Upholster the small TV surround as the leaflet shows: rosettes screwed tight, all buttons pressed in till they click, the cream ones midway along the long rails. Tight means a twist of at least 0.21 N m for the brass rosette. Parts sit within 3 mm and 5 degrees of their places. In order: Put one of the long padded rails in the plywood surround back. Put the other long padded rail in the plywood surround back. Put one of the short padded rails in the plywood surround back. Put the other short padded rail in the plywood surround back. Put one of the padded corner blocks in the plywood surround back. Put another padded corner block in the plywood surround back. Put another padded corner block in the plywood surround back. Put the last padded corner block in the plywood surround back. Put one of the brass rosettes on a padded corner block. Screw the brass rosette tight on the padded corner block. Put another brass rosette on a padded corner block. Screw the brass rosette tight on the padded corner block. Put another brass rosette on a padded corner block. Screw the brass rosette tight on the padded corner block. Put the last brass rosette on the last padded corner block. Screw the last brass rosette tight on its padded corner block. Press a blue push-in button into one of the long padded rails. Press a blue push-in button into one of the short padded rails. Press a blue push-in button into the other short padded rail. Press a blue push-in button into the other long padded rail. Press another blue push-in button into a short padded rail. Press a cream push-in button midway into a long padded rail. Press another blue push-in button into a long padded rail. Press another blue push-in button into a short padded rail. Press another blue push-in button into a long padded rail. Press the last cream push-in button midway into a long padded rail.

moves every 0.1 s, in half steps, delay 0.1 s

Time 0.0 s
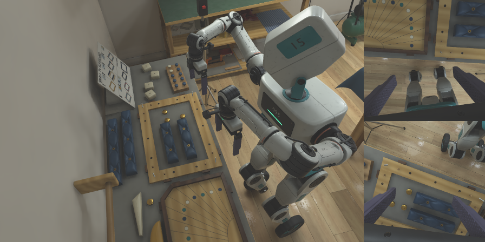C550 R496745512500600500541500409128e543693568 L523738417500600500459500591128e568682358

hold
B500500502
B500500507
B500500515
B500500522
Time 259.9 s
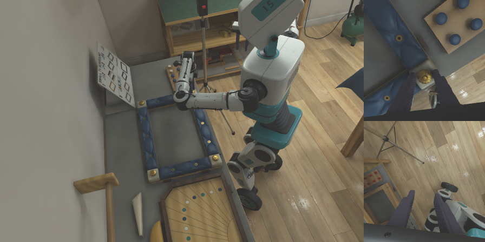C550 R567771617500600500592500461044e636723639 L485800558500600500523500597040e477740484

hold
hold
L500500498500508500500
L500500498500544500500
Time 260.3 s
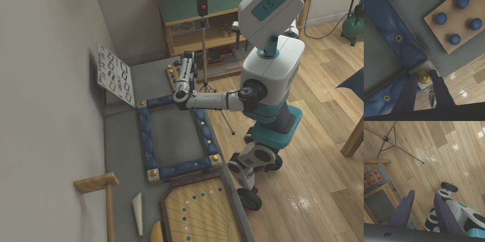C550 R567771617500600500592500461044e636723639 L485800558500600500524500597031e477740484

L500500498500584500500
L500500498500602500500
L500500498500604500500
L500500498500604500500e496484496
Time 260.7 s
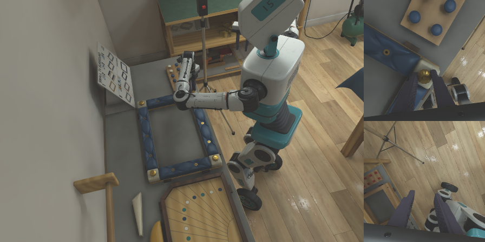C550 R567771617500600500592500461044e636723639 L485800559500600500569500573031e477739484

L500500498500606500500
L500500498500606500500
L498500498500606500500
L498500498500606500500
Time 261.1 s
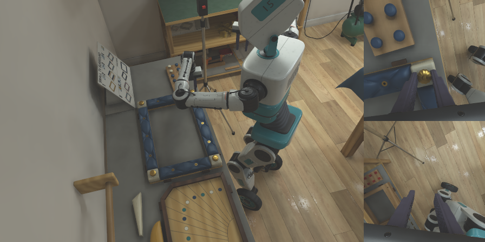C550 R567771617500600500592500461044e636723639 L485800559500600500600500492031e476737484

L498500498500604500500
L498500498500604500500e498486500
L498500498500606500500
L498500498500606500500
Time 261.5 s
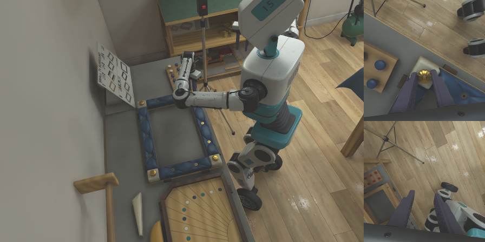C550 R567771617500600500592500461044e636723639 L485800559500600501564500423031e476735483

L498500498500604502500
L498500498500604502500
L498500498500606500500
L498500498500606500500e498488498
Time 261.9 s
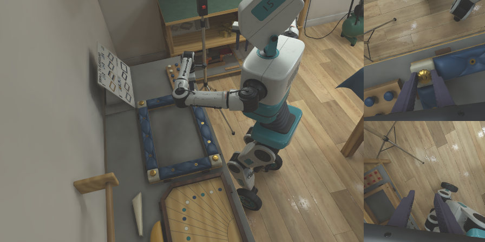C550 R567771617500600500592500461044e636723639 L485800558500600500489500401031e476735484

L498500500500606500500
L498500500500606500500
L498500498500606500500
L500500498500606500500
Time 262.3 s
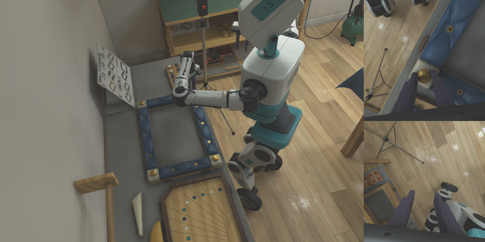C550 R567771617500600500592500461044e636723639 L485800558501600500422500438030e476733484

L498500498500600500500e498488496
L498500498500564500500
hold
hold
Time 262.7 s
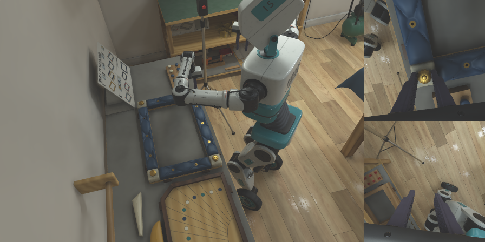C550 R567771617500600500592500461044e636723639 L485800558501600500401501490031e476732484

hold
L498500500500502502513
hold
hold
hold
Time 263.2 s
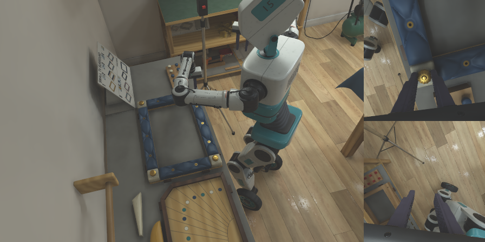C550 R567771617500600500592500461044e636723639 L485800558500600500400500490041e476732484

hold
hold
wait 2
L500470500
L496446504500496500500
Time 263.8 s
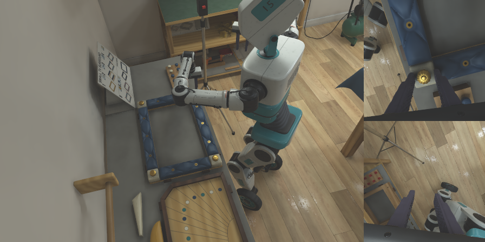C550 R567771617500600500592500461044e636723639 L485799558500600499400500491044e475731484

L475454519500474500500
L454480536500452498494
L440494546500438500500
L434498549500432502500
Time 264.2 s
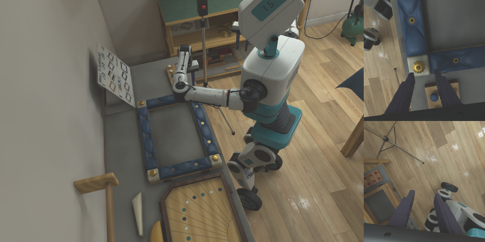C550 R567771617500600500592500461044e636723639 L478791564501600500406501466044e477728490

L436498547500434502500
L440502544502440502500
L450506536502452502500
L463512528502462502500
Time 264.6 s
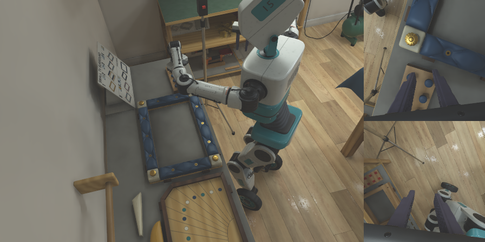C550 R567771617500600500592500461044e636723639 L464791573501600499432500427038e483728502

L473524521502474502500
L481532513500484502500
L490522506500490502500
hold
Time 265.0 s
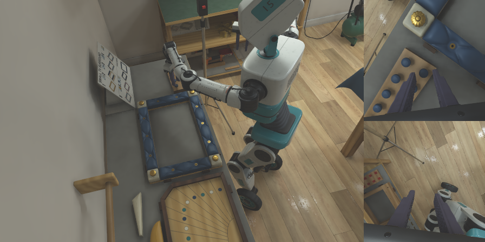C550 R567771617500600500592500461044e636723639 L459796577501600500446500416038e487730508

hold
hold
L502514502
L502526502500502500500
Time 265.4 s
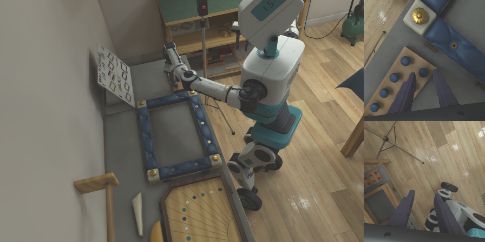C550 R567771617500600500592500461044e636723639 L459797577500600500447500415038e486730507

L502528502
L500520502
L502512500
Le498494496
